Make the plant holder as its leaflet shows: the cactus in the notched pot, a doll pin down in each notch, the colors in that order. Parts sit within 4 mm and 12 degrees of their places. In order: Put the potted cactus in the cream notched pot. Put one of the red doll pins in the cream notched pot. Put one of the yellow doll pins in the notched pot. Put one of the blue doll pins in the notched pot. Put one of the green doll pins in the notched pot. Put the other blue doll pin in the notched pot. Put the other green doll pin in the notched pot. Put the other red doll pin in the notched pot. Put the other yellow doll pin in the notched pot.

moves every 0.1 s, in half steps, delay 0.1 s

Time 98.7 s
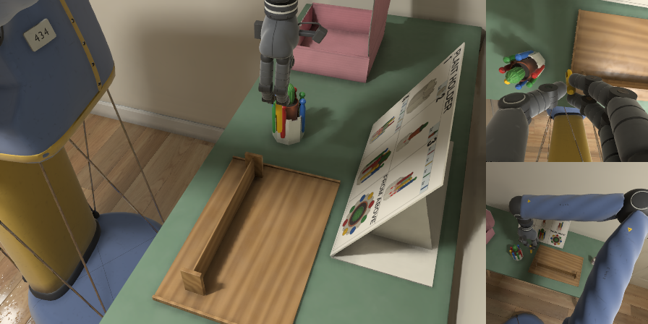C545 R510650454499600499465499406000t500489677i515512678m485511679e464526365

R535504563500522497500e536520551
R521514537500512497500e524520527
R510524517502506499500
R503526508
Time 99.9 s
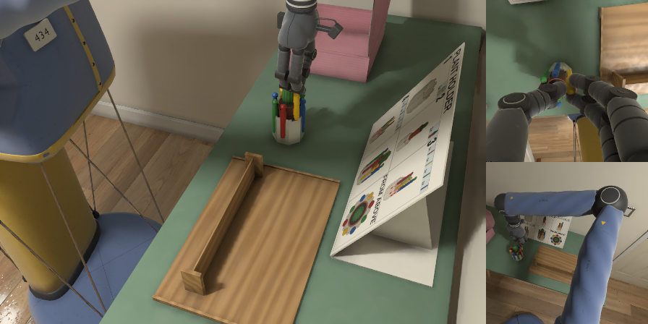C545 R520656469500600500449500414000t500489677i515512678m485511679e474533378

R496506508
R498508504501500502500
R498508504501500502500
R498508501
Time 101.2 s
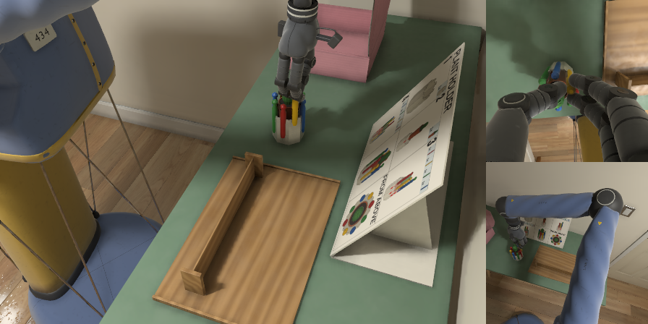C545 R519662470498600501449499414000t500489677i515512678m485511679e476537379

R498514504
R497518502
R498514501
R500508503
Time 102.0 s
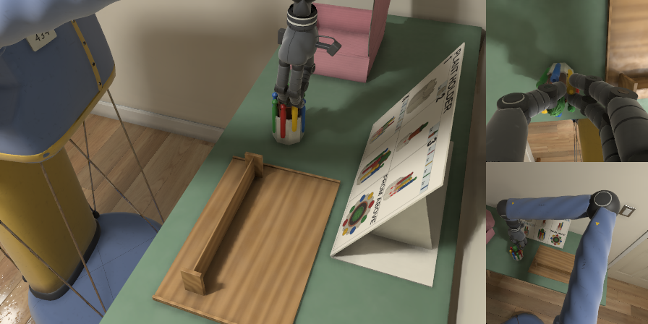C545 R519666470497600500449499414002t500487677i515513678m485512678e478540379

hold
R500496503
R500484503
R498468501t500496500i500504500m500505500
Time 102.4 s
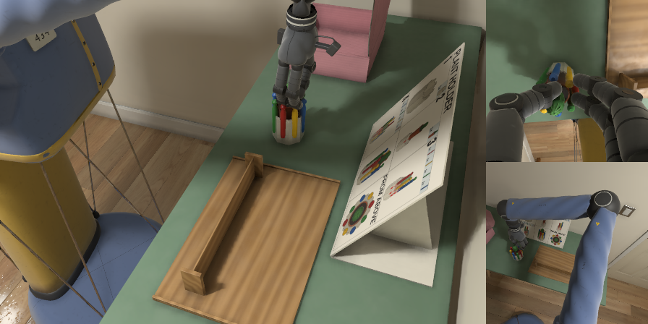C545 R519666470498600501449499414014t500481676i515518678m485517678e478540379

R496442491t500487500i500513500m500513500e476462490
R493420476t500480500i500520500m500520500
R485410452499500498500t500480500i500520500m500520500
R479420432i500514500
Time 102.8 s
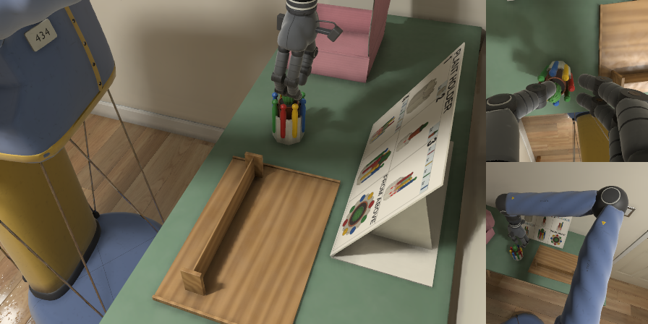C545 R518655467498600501449499414037t500469677i515529678m485529678e472531376

R479444429499500498500i500507500m500507500
R483470438499500498500
R490488461
R495496482
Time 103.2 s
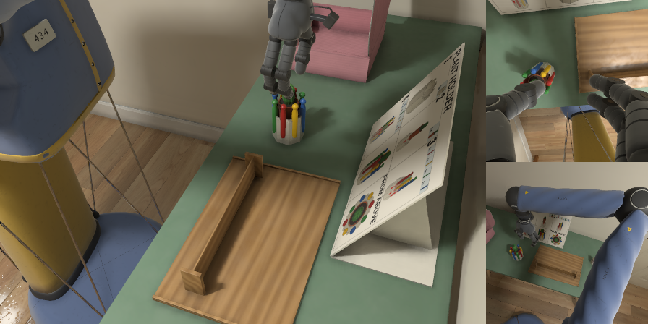C545 R514642452500600501449501414063t500456677i515542678m485542678e461525363

hold
hold
hold
hold
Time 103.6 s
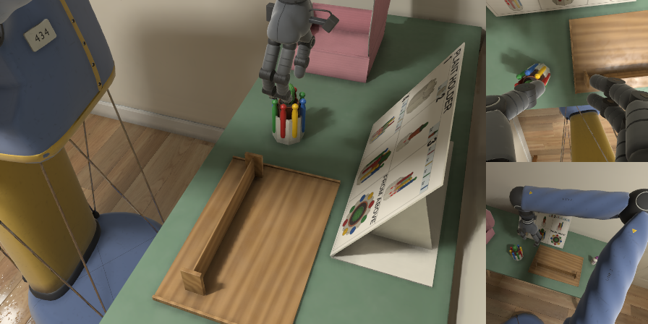C545 R514642450500600500449500414063t500456677i515542678m485542678e460524361

hold
hold
hold
hold
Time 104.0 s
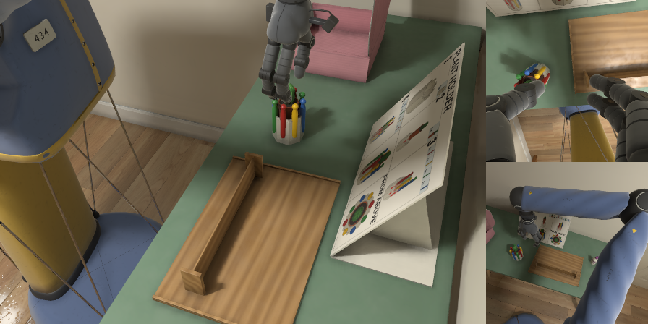C545 R513642449500600500449500414063t500456677i515542678m485542678e460524361

hold
hold
hold
hold
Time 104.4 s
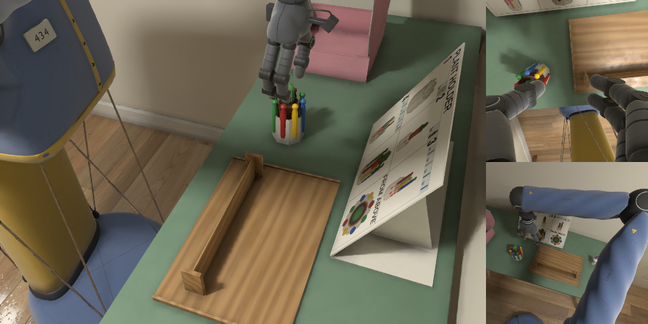C545 R513642449500600500449500414063t500456677i515542678m485542678e460524361

done
